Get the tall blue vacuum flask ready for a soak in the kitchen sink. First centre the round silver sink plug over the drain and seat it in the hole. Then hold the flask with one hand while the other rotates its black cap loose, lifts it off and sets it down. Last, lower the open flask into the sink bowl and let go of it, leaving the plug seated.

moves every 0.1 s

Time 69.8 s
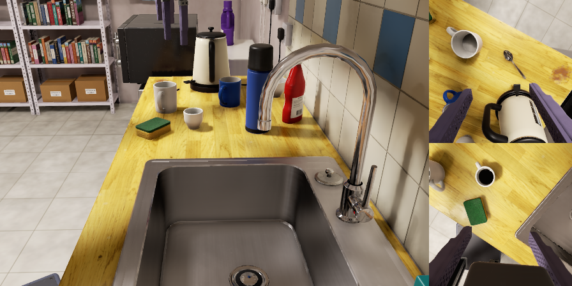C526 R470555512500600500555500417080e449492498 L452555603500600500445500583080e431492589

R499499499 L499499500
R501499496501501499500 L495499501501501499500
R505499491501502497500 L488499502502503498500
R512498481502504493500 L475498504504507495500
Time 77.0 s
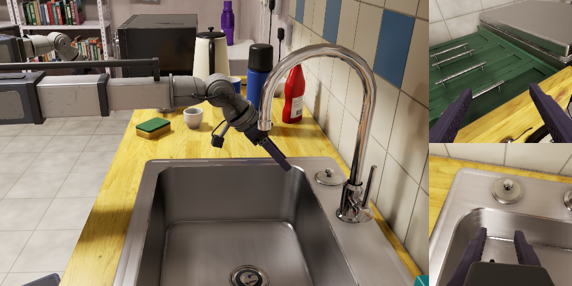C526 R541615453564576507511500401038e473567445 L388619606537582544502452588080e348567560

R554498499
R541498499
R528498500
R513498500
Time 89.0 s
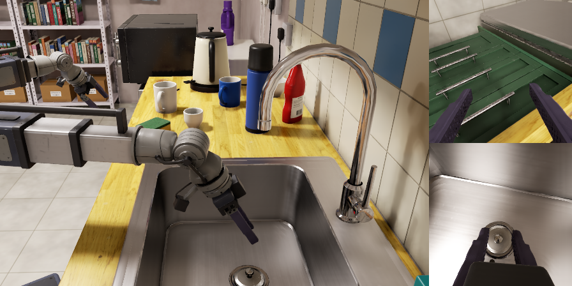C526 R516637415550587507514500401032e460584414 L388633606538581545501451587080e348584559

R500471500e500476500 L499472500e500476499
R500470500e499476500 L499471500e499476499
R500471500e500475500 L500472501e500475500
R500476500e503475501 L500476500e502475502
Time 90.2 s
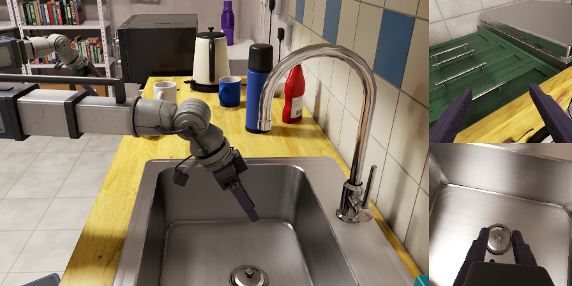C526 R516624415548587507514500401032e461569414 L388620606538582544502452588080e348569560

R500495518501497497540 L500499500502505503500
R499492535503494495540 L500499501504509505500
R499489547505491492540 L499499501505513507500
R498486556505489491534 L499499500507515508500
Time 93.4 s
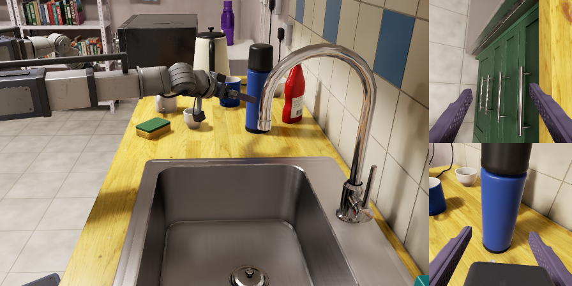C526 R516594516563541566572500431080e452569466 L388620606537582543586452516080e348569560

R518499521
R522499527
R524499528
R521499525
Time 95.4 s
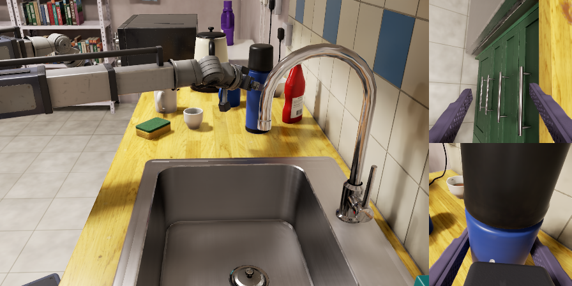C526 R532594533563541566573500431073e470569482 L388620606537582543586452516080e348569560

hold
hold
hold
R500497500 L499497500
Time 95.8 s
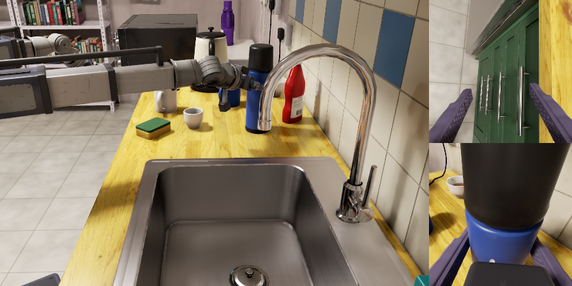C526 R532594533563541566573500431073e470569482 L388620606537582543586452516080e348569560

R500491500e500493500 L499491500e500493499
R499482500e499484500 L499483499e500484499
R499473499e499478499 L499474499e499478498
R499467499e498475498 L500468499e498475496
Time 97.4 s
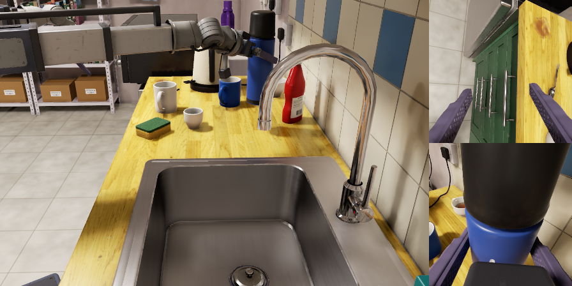C526 R532571533563540566573500431073e470545482 L388597606538582544586452516080e348545560

R491499494496496496500 L515500489497505498500
R483499490493492493500 L529500479495510497500
R477500487491489491500 L539500471493513495500
R473501485489488490500 L547498465492516494500
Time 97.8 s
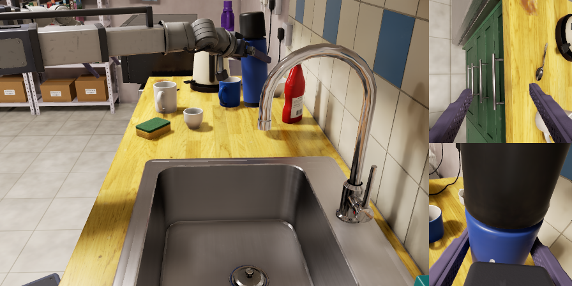C526 R525572530559541569579486441073e466545478 L400597597547583532585449508080e352545559

R472502484489487489500 L548497463492517493500
R471503483488487489500 L548495460492518493500
R471504483488487489500 L546494459492517492500
R471506484488487489500 L545491457492517492500
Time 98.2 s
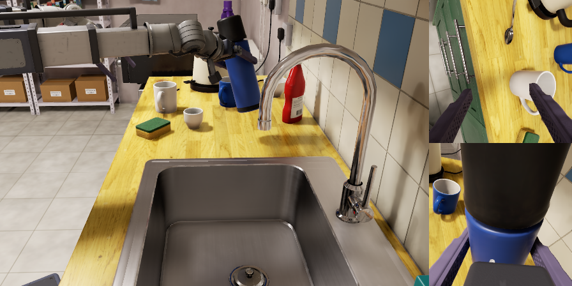C526 R514574524553545572585465459073e458545471 L418596581559580511581442494080e362545558

R472508484488487490500 L542489457492517491500
R473512484486487491500 L541487455492518491500
R475516484485488493500 L539485455493517491500
R476520485483488495500 L538483454493517490500
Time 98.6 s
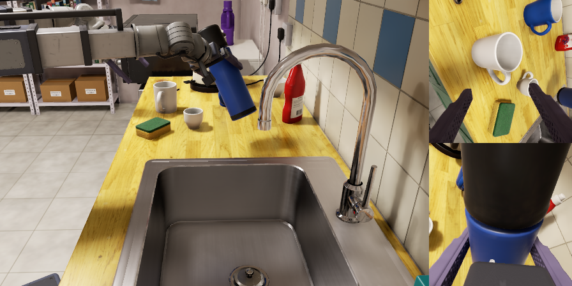C526 R504579518546553571585450482073e452545466 L434591563567573489571432483080e371545556

R476521485483489496500 L535482454493517490500
R476521485482489496500 L533480453493517489500
R476520485482489496500 L532478453493516489500
R476520484482489495500 L530476452493516488500
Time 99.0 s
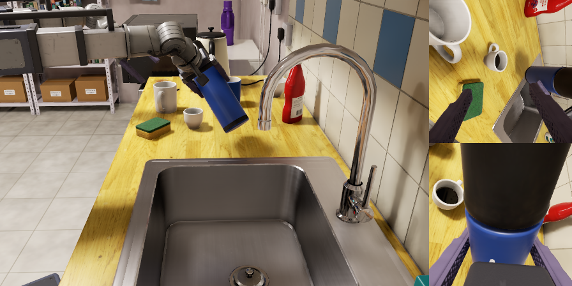C526 R495588512539568563583445508073e447545465 L447584545571562467556421476080e380545553

R476519484483489496500 L527475453493516488500
R477517484483489496500 L525474454493515488500
R479515485484490496500 L522475458493514488500
R484511488488492496500 L516479467495511490500
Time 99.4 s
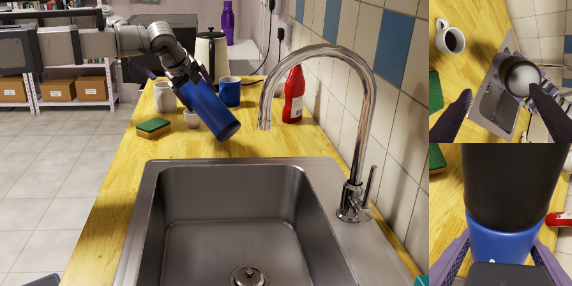C526 R486595506535579551577445532073e442545465 L456575527571547447539412474080e388545549

R488507492492495498500 L510485478496507493500
R494503496496498499500 L504491489
R497500499498499500500
R499499500
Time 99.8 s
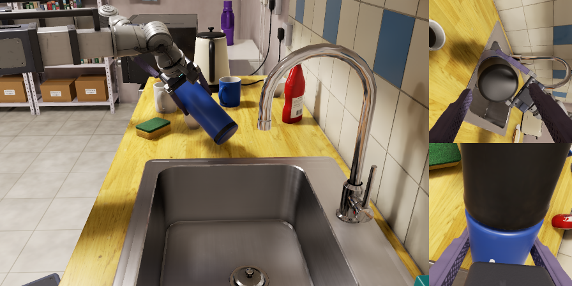C526 R484596505534581548576446538073e439545466 L458572523571542443534409474080e391545547

L499499500500501500500
hold
hold
hold
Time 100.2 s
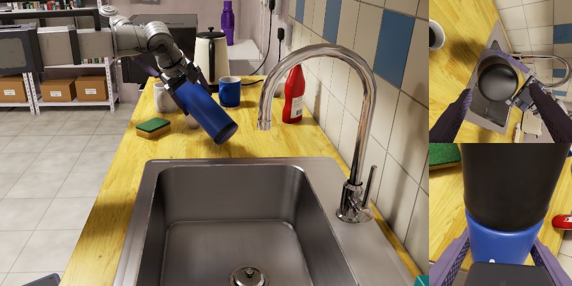C526 R484596505534581548576446538073e440545466 L458572523570543443534409474080e392545547

hold
hold
R499498501 L499499501
R498498501
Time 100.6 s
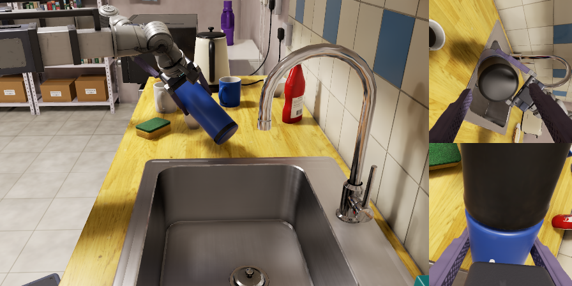C526 R484596505534581548576446537073e440545466 L458572523570543443534410474080e392545547

hold
hold
hold
L502501497501500500500
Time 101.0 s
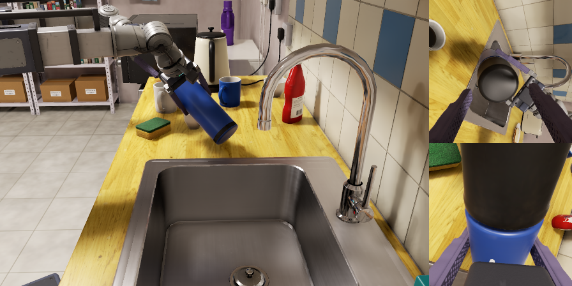C526 R484596505534581548576446537073e439545466 L458572523570543443534410474080e392545548

L505504495503500500500
L510508491506501501500
L513511489508502502500
L516513487509503502500
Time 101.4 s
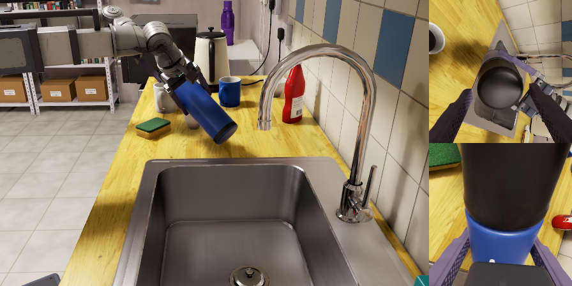C526 R484596505534581548576446537073e439545466 L462576519568548445535413466080e395545544

L516512488508503502500
L513510490507503502500
L508507493505502501500
L503503496
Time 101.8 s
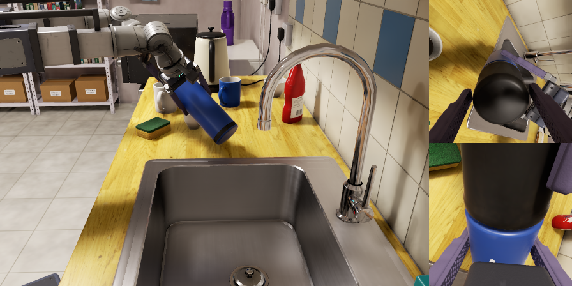C526 R484596505534581548576446537073e439545466 L467580516565554448535417457080e402545540

hold
L499499500500500500500
L499499500500500500460
L500499500500500500460
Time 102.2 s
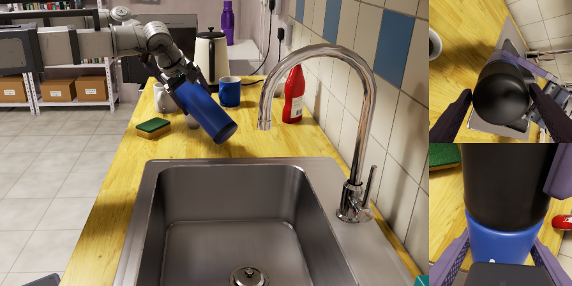C526 R484596505534581548576446537073e439545466 L467580515565555448535417457080e402545539

L500499500500500500460
hold
L499499500500500500460
L499499500500500500460
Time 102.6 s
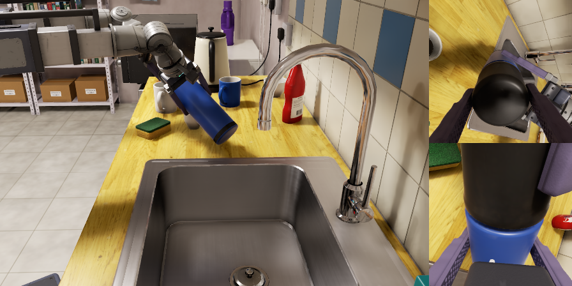C526 R484596505534581548576446537073e439545466 L467580515565555448535417457071e403545539

L499499500500500500490
L499499500500500500490
L499499500500500500490
hold
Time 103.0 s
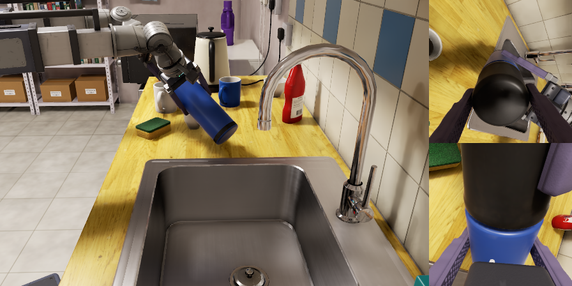C526 R484596505534581548576446537073e439545466 L467580515565555448535417457071e403545539

hold
hold
hold
L499499500493494505500
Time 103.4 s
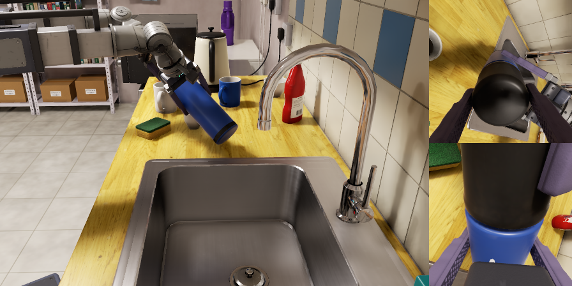C526 R484596505534581548576446538073e439545466 L467580515565555448536417457071e403545539

L499499500485488511500
L499498500478482516500
L499497499473479518500
L499497499467474523500
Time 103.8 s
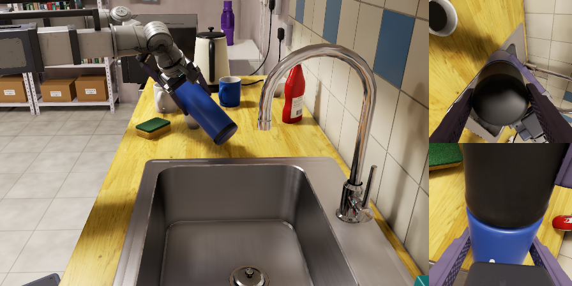C526 R484596505533581548575446538072e439545466 L467580516565556449561421493071e403545539

L499497499462470527500
L499497499458467530500
L499498499457466531500
L499498499457466531500
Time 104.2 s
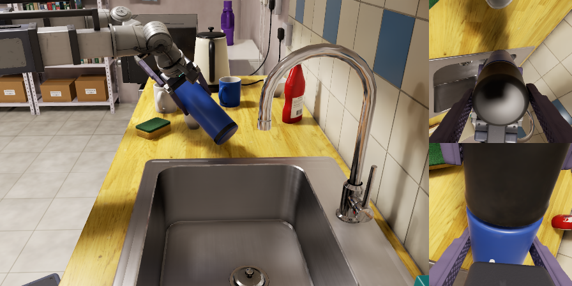C526 R484596505534581548575446538072e439545466 L467580516565555448574465557071e403545539

L499498499458466530500
L499498499458466530500
L499498499458466531500
L499498499458466531500
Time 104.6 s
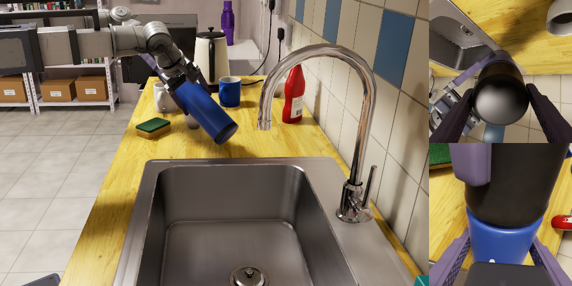C526 R484596505534581548575446538072e439545466 L467580516566555449540533586071e402545539

L499498499458467531500
L499498499458466531500
L499499499458466531500
L499499499458466531500
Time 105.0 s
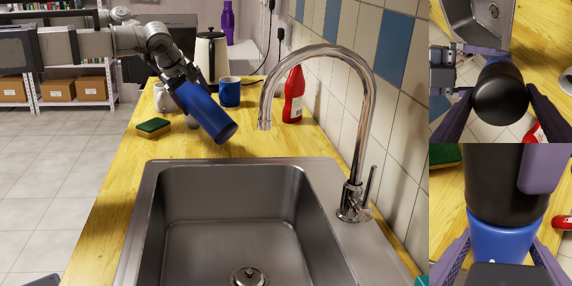C526 R484596505534581548575446538072e439545466 L467580516566555448479579558071e402545539

L499499499458467531500
L500499499458467531500
L500499499458466531500
L499499499458466531500
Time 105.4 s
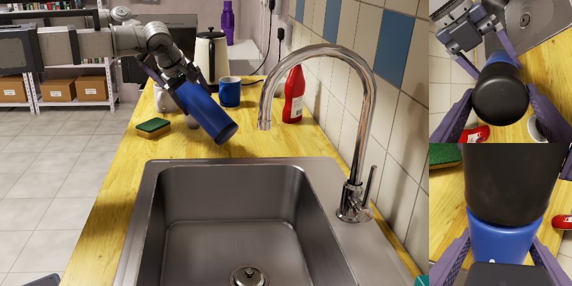C526 R484596505534581548575446538072e439545466 L467580516565555448432573492071e403545540

L499499498458466531500
L499499498458466531500
L500499498458467531500
L500499499458467531500
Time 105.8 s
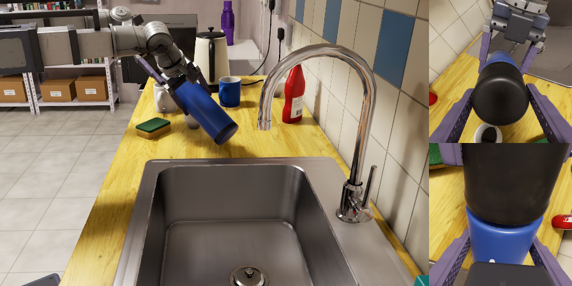C526 R484596505534581548575446538072e439545466 L467580516565555448430519432071e402545539

L500499499458467531500
L499499499458466531500
L499498498458466531500
L500498498458466531500
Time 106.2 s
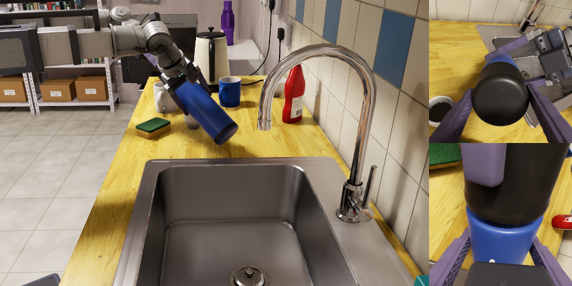C526 R484596505534581548575446538072e439545466 L467580516566555448473453416071e402545539

R499498501500502500500 L500498499460469529500
R499496501501507498500 L502497502470482522500
R500493501502513496500 L503495505481497513500
R501492500502517495500 L504493507488506506500
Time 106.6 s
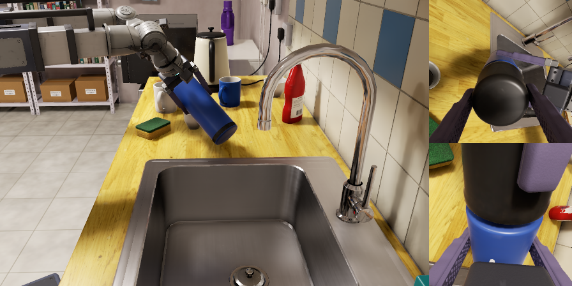C526 R484595505542579544577443529072e436545467 L468579517561554442506424436071e405545543

R501491500502518494500 L505493508490509505500
R501491499502518494500 L505492508491510504500
R501491499502517494500 L506492508491510504500
R501490499501517494500 L506492508492510504500
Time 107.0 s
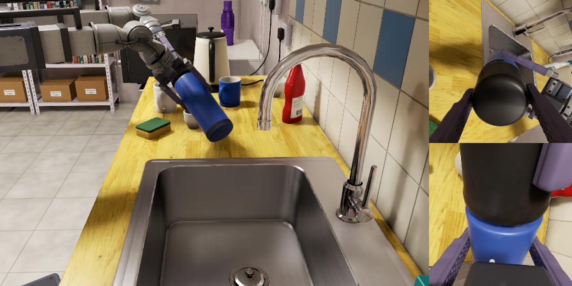C526 R485592505557575533577437509072e427545472 L471577521549551429504417444071e415545553

R501490498501517494500 L507491507492511504500
R501490498500517494500 L507491507493512504500
R501490498500517494500 L508491506493512504500
R501489498500517494500 L509491506493512504500
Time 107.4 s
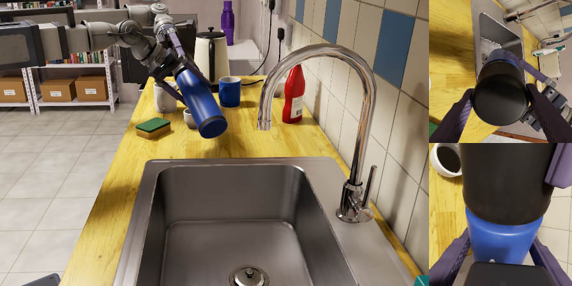C526 R485589504569570518572431491072e421545478 L474575523534547419501413451071e428545562

R501489498499517494500 L509491506494512504500
R500489498498517494500 L510493505495512504500
R500489498498516494500 L510493505496511504500
R499492498499511496500 L506494506496508502500
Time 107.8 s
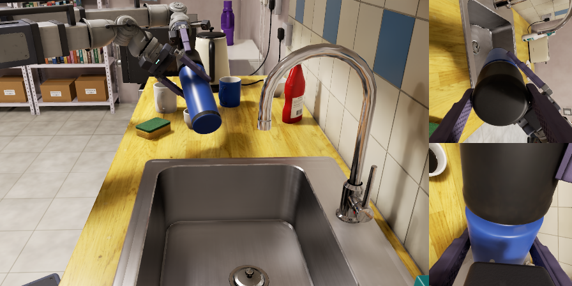C526 R486586503577564500562425477072e418545487 L478572525519543411499410457071e442545569

R499495498499505498500 L501494508
L498496506499501499500
hold
hold
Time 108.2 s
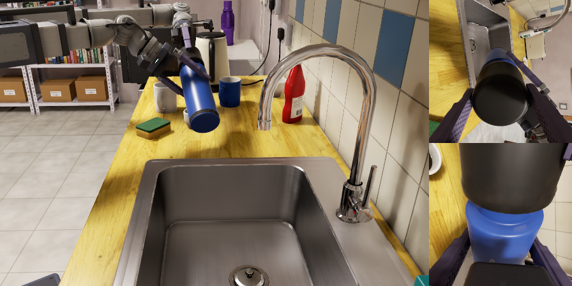C526 R486585503577563498561425476072e418545489 L478571527517541410498409458071e445545572

hold
R499498500498499500500 L497496509499500499500
R499498500497499500500 L495494518498500497500
R499498500497499500500 L494492524498501497500
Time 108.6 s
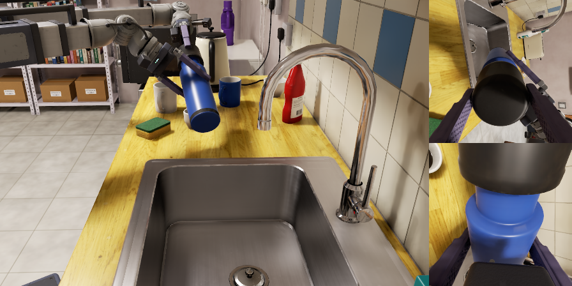C526 R486585503577563497561424479072e418545489 L477570531518539410496409460071e444545575

R499498500497500500500 L494493524498501497500
R499498499497500500500 L494493524498501497500
R499498498498500500500 L494493522498501497500
R502498494501501500500 L496495514
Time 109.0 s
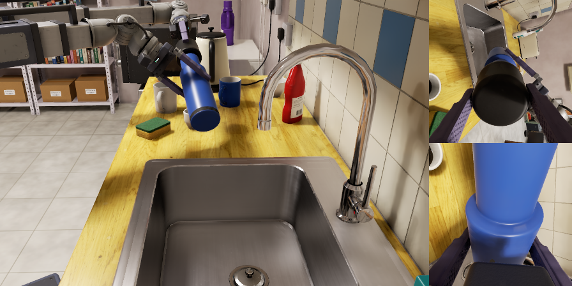C526 R486585503577563495561423481072e418545490 L475568541518536408492408463071e443545584

R507498489505502500500 L498498505
R514497481511504499500 L500504493503501500500
R519496475515506499500 L501510485506502502500
R522495471517508499500 L502520474510503504500
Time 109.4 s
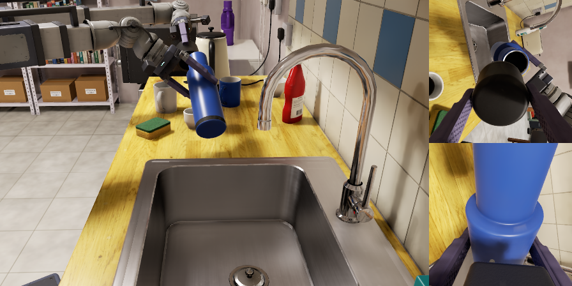C526 R492585495578563500559427465072e421545483 L476571538515540410492409459071e443545583

R523495471518508499500 L502527466514503505500
R523494471518508498500 L502532461517504506500
R523493470518508498500 L500533462518504505500
R523492470517508498500 L499532465518505505500
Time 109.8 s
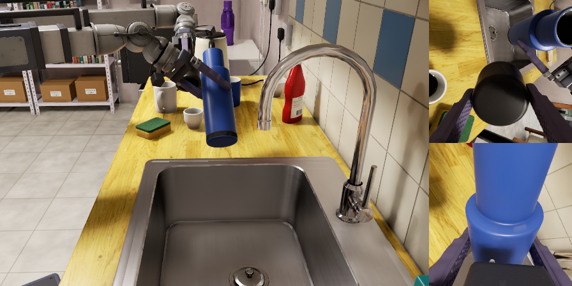C526 R501583483579560507553437442072e428545470 L476583523507560420495420440071e448545566

R523492470517508498500 L497530468518505504500
R523491471518508498500 L497528471518505503500
R523490471518507498500 L496527473519505502500
R523490471518507498500 L495525475519506502500
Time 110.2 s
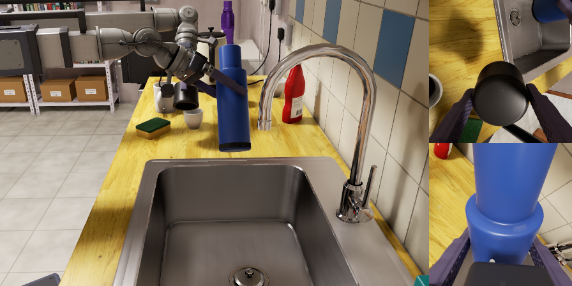C526 R510580472582556513544453424072e434545458 L475594512500578437493438422071e450545547

R523490470518508498500 L495523476519506501500
R523489470518508498500 L495520478518506500500
R522488471517508498500 L495518480518507499500
R522488471517508498500 L495515482518507499500
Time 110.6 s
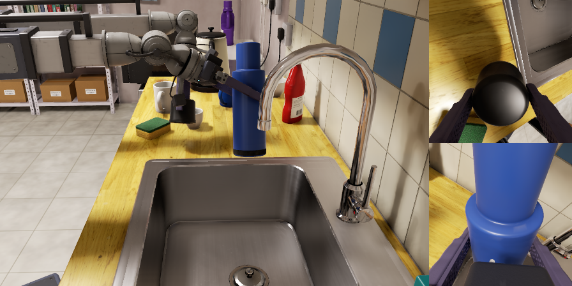C526 R519577460585550517535472410072e441545446 L473603503496591459485459410071e451545528

R523488471517508498500 L496513484518507499500
R523488470518507498500 L496511485517507498500
R522488472517507498500 L496509486517507497500
R517489477514506499500 L496506487517507496500
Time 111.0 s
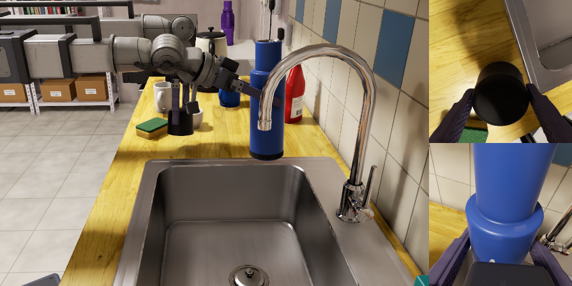C526 R529573448588543520525494403072e448546436 L472607498496598482476482405071e449546510

R512491484510505499500 L498503488517507496500
R505494492 L498501491514506497500
L499500494510504498500
hold
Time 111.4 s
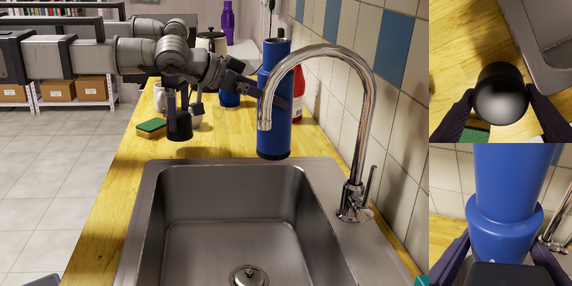C526 R531572445589542520522500402072e450545432 L471608494500600499468499405071e446545496

L499499499501501499500
hold
hold
L499499501500500500500
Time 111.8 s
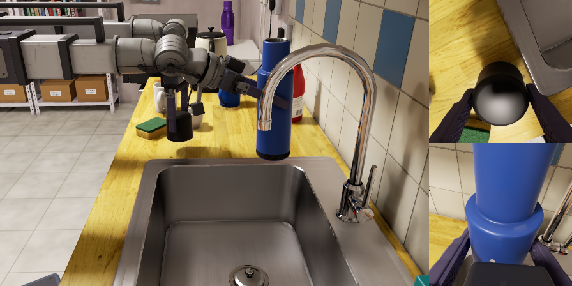C526 R531572445589542520522500402072e450545432 L471608494500600499468499405071e446545495

L499499501
hold
hold
hold
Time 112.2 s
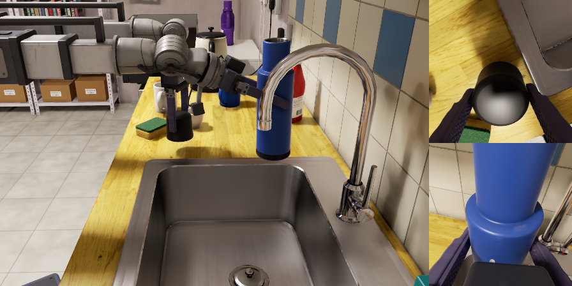C526 R531572445589542520522500402072e450545432 L471608494500600500468500405071e446545495

R499500501 L499501500
R499507501e500510500 L499508500e500510499
R498516501e500518500 L499517500e500518500
R498522501e500523499 L499523501e500523500
